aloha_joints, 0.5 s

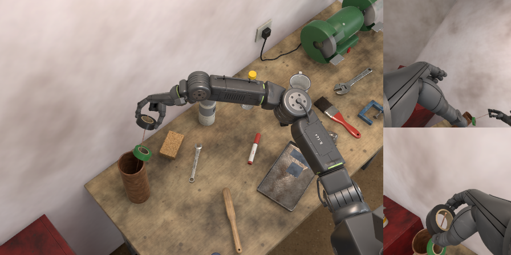R joints -22 108 29 65 110 -45 47, 568 -598 426, 55 42 -72, 64 -77 4, 55, tips 13 6 105, 20 74 106, 5 74 105, -8 36 47, -18 35 43. L joints 77 52 -26 140 -113 64 -54, 386 68 565, 17 -98 -12, -98 -16 -12, 81, tips 13 10 103, 18 -89 104, 3 -89 105, -11 -90 102, -24 -88 86. Torso joints 826. Camera 636 168 1684, -13 -48 -87, -96 27 0
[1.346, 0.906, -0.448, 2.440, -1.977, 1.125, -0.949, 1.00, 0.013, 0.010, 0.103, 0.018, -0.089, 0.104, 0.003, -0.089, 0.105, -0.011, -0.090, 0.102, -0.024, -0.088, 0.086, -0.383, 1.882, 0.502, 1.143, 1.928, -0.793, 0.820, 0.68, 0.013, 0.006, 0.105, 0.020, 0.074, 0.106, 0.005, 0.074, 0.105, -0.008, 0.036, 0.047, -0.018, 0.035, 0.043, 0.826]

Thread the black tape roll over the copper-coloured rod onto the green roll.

[1.345, 0.907, -0.447, 2.441, -1.977, 1.125, -0.949, 1.00, 0.013, 0.010, 0.103, 0.018, -0.089, 0.104, 0.003, -0.089, 0.105, -0.011, -0.090, 0.102, -0.024, -0.088, 0.086, -0.571, 1.847, 0.449, 1.247, 1.899, -0.525, 0.899, 0.50, 0.014, 0.025, 0.102, 0.019, 0.065, 0.106, 0.005, 0.064, 0.104, -0.008, 0.036, 0.047, -0.018, 0.035, 0.043, 0.826]
